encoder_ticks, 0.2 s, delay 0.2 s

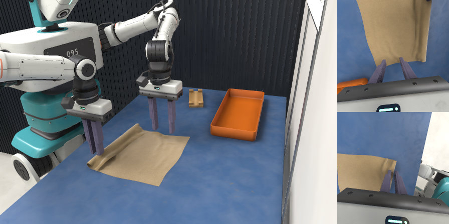R joints 118 38 -113 124 -75 74 -19, 355 -140 39, 0 -1 -100, -99 -14 0, 13. L joints 111 17 -111 90 111 -78 -16, 469 55 47, 0 1 -100, -99 -14 0, 50. Torso joints 289. Base. Camera 939 -599 515, -50 73 -45, 84 54 -5
3386,2484,757,3455,1197,2895,1827,13,3314,2240,789,3067,3307,1166,1871,50,289,0,0,2048

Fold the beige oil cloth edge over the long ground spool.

3398,2489,770,3442,1218,2913,1810,50,3353,2235,815,3236,3312,1192,2037,50,290,0,0,2048
